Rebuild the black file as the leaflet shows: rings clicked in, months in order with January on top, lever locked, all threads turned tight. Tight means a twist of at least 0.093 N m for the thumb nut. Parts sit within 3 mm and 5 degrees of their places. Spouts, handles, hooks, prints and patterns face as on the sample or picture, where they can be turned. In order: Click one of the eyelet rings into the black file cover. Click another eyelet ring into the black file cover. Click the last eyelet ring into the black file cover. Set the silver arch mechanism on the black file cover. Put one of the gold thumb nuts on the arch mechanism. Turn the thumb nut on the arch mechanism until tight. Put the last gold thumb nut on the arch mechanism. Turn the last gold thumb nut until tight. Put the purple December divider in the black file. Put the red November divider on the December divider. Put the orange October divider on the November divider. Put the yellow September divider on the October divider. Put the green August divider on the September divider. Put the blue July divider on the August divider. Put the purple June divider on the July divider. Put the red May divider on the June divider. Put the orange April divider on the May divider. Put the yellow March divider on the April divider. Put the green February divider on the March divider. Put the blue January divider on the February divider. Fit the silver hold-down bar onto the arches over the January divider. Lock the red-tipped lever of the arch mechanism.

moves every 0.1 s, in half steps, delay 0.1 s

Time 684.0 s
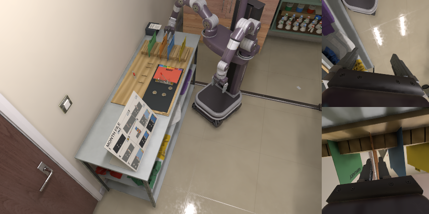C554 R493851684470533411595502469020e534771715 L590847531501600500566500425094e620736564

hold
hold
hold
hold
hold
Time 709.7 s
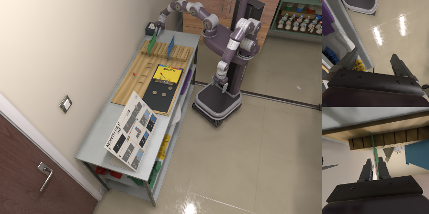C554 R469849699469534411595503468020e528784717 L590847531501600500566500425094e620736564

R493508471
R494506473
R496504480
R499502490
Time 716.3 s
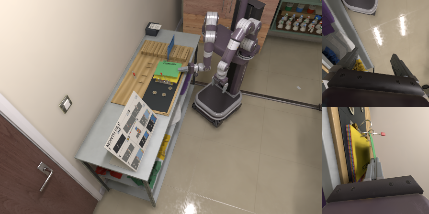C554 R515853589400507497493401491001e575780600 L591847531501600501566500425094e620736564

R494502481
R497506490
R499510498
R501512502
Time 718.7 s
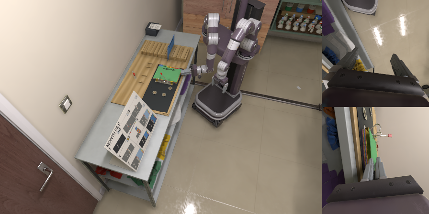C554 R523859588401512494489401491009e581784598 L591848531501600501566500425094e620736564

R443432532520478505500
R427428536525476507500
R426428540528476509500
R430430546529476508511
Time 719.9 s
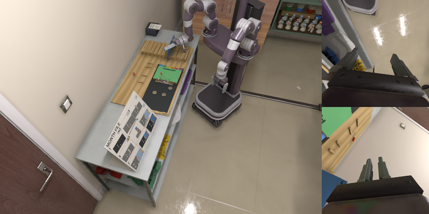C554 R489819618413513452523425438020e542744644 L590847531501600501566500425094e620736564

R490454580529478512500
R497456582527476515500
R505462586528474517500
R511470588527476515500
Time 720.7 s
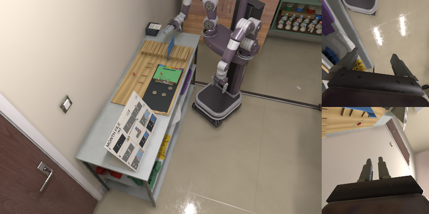C554 R491805654431519430560462430020e553730682 L590847531501600501566500425094e620736564

R539510591521472515500
R542518588521470515500
R545532583521470515500
R546544578519470515500
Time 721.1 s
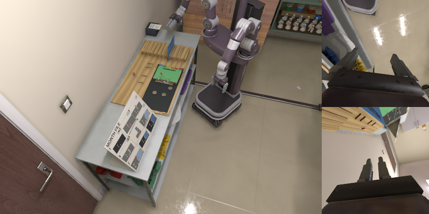C554 R499807671442523422575478438020e556733695 L590847531501600501566500425094e620736564

R546560572519470513500
R545576562518470511500
R538592543515472510500
R528604523513476509500
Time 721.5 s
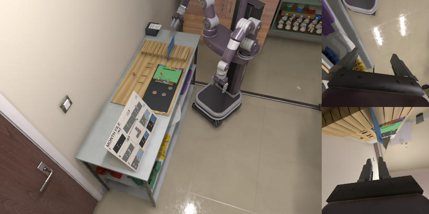C554 R510822688459530414590496456020e554743709 L590847531501600501566500425094e620736564

R515608500510482505500
R504602486507488504500
R498578480505492503500
R497550482
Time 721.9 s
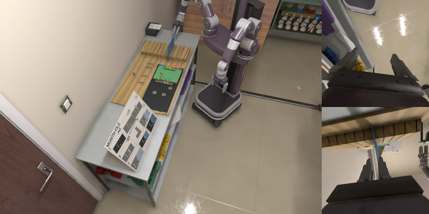C554 R512843688468533411594503467020e548759719 L590847531501600500566500425094e620736564

R499524488
hold
hold
R502498499
hold
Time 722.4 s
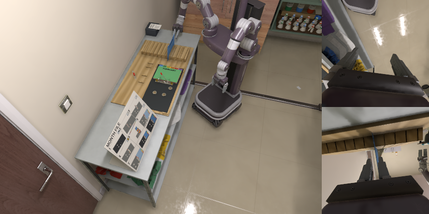C554 R512848687469534411595503468020e545764719 L590847531501600500566500425094e620736564

hold
R501498498
R503498497
R503498497
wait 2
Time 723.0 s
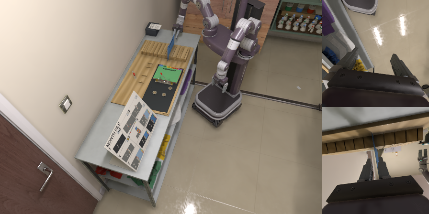C554 R512848686469534411595503468020e545764719 L590847531501600500566500425094e620736564

R499500490
R498502480501498498500
R496506472
R493508471
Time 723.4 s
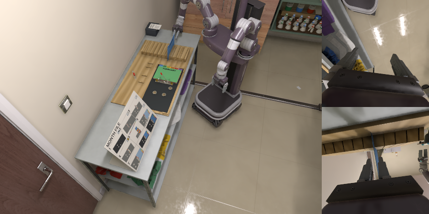C554 R511849684469534411595503468020e545764718 L590847531501600500566500425094e620736564

R494508473
R496504480
R499500488
hold
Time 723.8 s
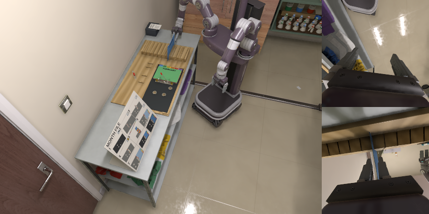C554 R510850679470535411595502469020e542764716 L590847531501600500566500425094e620736564

hold
R502498501500500500480
hold
hold
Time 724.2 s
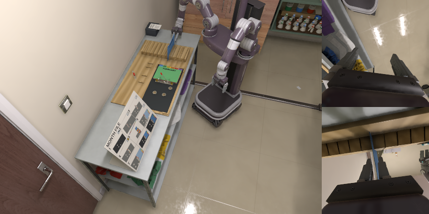C554 R510850679470535411595502469005e542764716 L590847531501600500566500425094e620736564

hold
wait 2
R501482498
R501460498
R504434499
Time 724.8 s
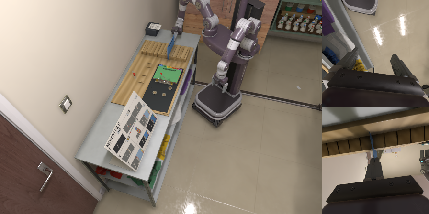C554 R510849679470535411595502469001e542763715 L590847531501600500566500425094e620736564

R500418494498502501500
R483420472491510497500
R463436446483520492500
R452458431480528489500
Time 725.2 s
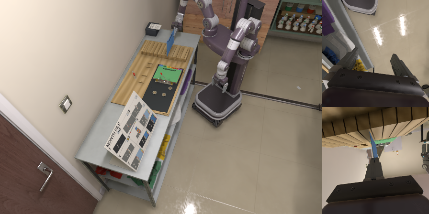C554 R508835676467533412594501465001e545751710 L591847531501600500566500425094e620736564

R451478425478530488500
R453492424476532488500
R457498425476532488500
R462500426476530488500
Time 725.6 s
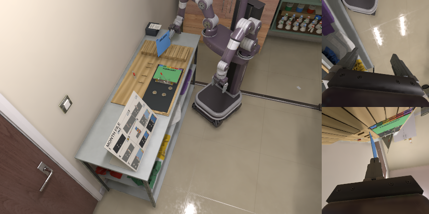C554 R498829661452524416584486448001e541749700 L590847531501600500566500425094e620736564

R466504427475530486500
R471508429475530486500
R476510432473528487500
R480510433473528487500
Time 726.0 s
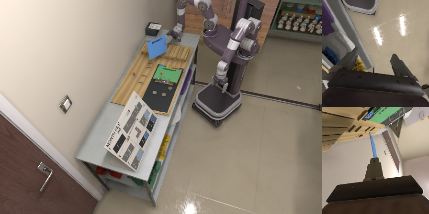C554 R490830646436516424569468435001e533753688 L590847531501600500566500425094e620736564

R485510436473528487500
R494512437473528485500
R498514438471526486500
R505514440471526488500
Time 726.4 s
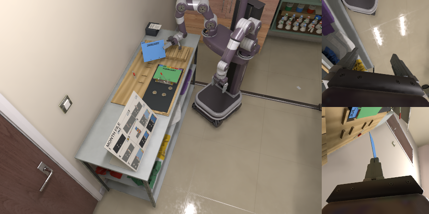C554 R486832632424509436552449431001e527759670 L590847531501600500566500425094e620736564

R510514443471526488500
R517516445471524488500
R522516446469524488500
R528516448469524488500
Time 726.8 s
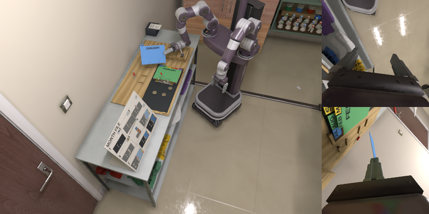C554 R487836620414505449534431436001e527765647 L590847531501600500566500425094e620736564

R533516451469524488500
R538518453467524489500
R543518454467522489500
R548520457467522489500
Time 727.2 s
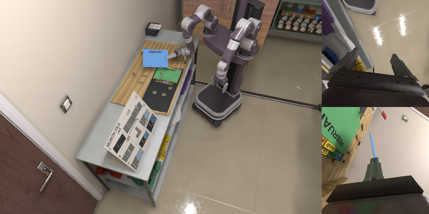C554 R493839610407503464517416449001e539770623 L590847531501600500566500425094e620736564

R552520458468524491500
R557522458468524491500
R559524460468522491500
R560528462470522490500
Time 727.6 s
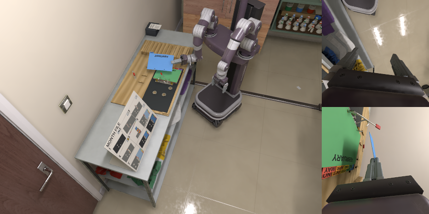C554 R503844600402503480504405468001e558774607 L591847531501600500566500425094e620736564

R558532462472522490500
R543532469477518492500
R525528478486512496500
R510516491493506498500
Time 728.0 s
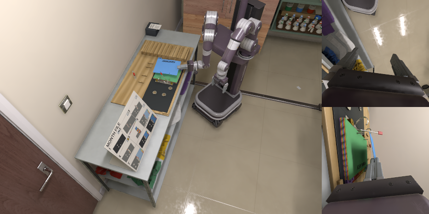C554 R514849593400506493495401486001e574778600 L591848531501600501566500425094e620736564

R502506499
hold
hold
hold
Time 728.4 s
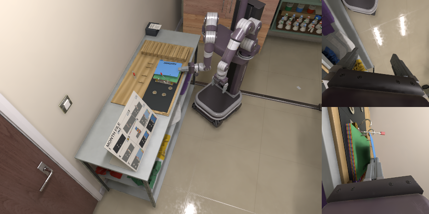C554 R516853591400507497494401491001e575780599 L591848531501600501566500425094e620736564

hold
hold
R499498504
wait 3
R494502487500498500500
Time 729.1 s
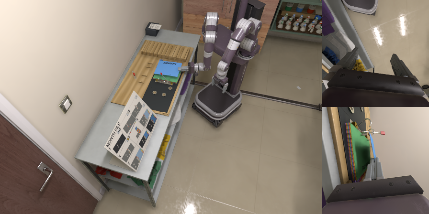C554 R516853591400507497494401491001e575780599 L591848531501600501566500425094e620736564

R490504474
R490504472
R494504479500498500500
R497506490
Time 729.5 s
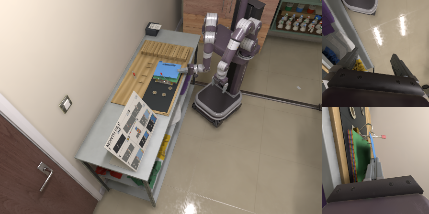C554 R514854587400507496494401491001e574782598 L591848531501600501566500425094e620736564

R500510500
R501512502
R501514502
R501516502
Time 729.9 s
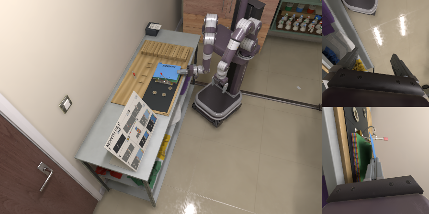C554 R514856585400507495494401491001e574784597 L591848531501600501566500425094e620736564

R501518504499500498500
R501512502498500492500
R500508500496500487500
R500504500495500489500
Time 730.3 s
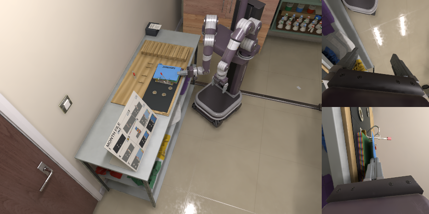C554 R514859585400508495493401491001e574786597 L591848531501600501566500425094e620736564

hold
hold
hold
hold
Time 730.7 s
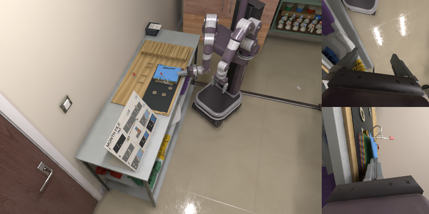C554 R514860585401513495487401494001e573784597 L591848531501600501566500425094e620736564

R501498502500498500510
R501498502500498500509
hold
hold
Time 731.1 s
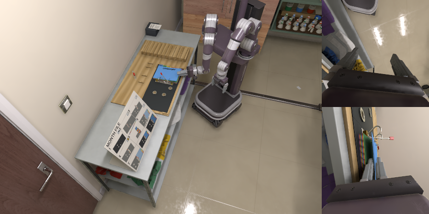C554 R514860585401514495487401493010e573784598 L591848531501600501566500425094e620736564

R507498504
R522498510
R537496514
R547494517
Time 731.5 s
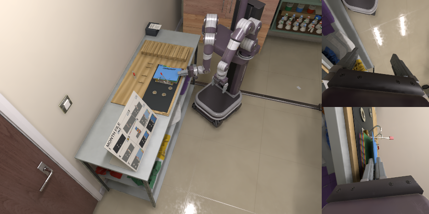C554 R515860586401514495487401493009e575784598 L591848531501600501566500425094e620736564

R544474516500502500535
R533442511
R519416507
R512402505
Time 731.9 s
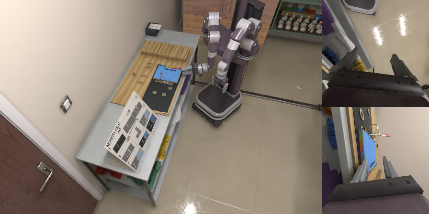C554 R524854589401514495487401493044e583778599 L591848531501600501566500425094e620736564

R510410505
R507434504
R503460503
hold
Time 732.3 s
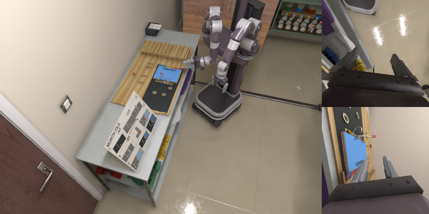C554 R527837589401514495486401493044e585761604 L591847531501600501566500425094e620736564

hold
R501498502
hold
hold
hold
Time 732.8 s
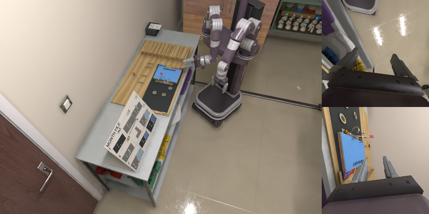C554 R527835589401514495487401493044e585760605 L591848531501600501566500425094e620736564

R494502500498500499500
R482510497491500492500
R465520496485502484500
R448530494476506474500
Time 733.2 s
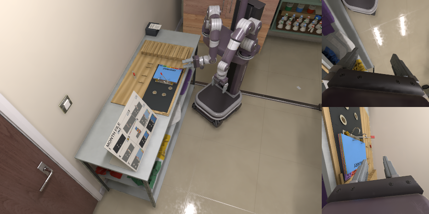C554 R524837588402517495483401497044e583760605 L591848531501600501566500425094e620736564

R431538493467508466500
R419542495461510459500
R409542502456514457500
R401538512453516453500
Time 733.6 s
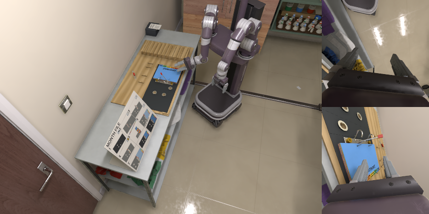C554 R509845587409540495460411522044e571757609 L591848531501600501566500425094e620736564

R398532530450520450500
R400524550451524448500
R406516571454526449500
R418508595461528451500
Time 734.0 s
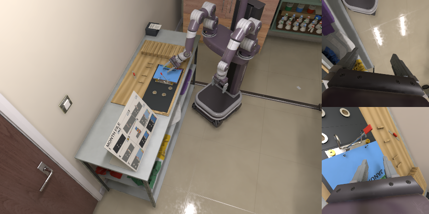C554 R487852594427568490440444557044e552752621 L591848531501600501566500425094e620736564

R433500618467532451500
R450494636474534454500
R470490646479534458500
R490490649487534462500
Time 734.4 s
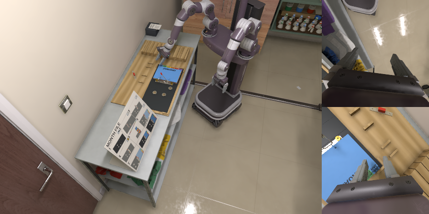C554 R474853619451586486443481580044e539746641 L590847531501600501566500425094e620736564

R504490643494532464500e461462574
R519494636496530466500e485482571 Le496496495
R528490638501530468500e499486569
R526488603504522478500
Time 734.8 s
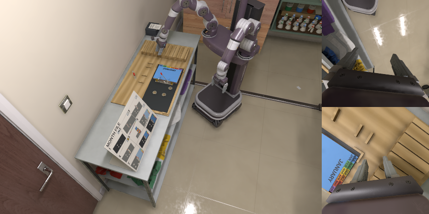C554 R475850647471595489460498591044e532739657 L590847531501600501566500425094e620736564

R518496553503512489500
R509498522503506495500
hold
hold
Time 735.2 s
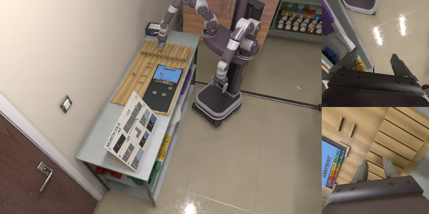C554 R477849657477597492467500594044e532738664 L590847531501600501566500425094e619736564

hold
hold
hold
R503498497
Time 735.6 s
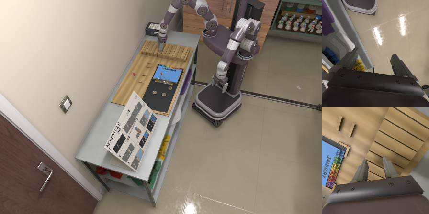C554 R477849657477597492467500594044e532738664 L590847531501600500566500425094e620736564

hold
R503498497
hold
hold
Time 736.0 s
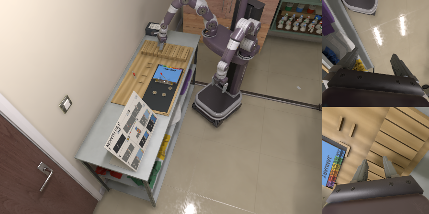C554 R477849656477597492467500594044e532737663 L590847531501600500566500425094e619736564

hold
B504502500
B513507500
B525514500
B536520501
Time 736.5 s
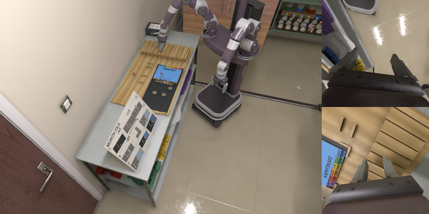C554 R477849655477597492467500594044e531737661 L590847529501600500566499425094e619736561

B545524501
B551528501
B555530500
B556531500
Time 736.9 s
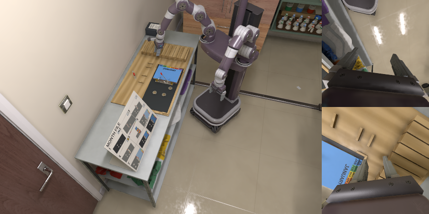C554 R470849634477597492467500594044e524737642 L583847509501600500566500425094e612736542

B554530501
B550528501
B543524501
B534519500
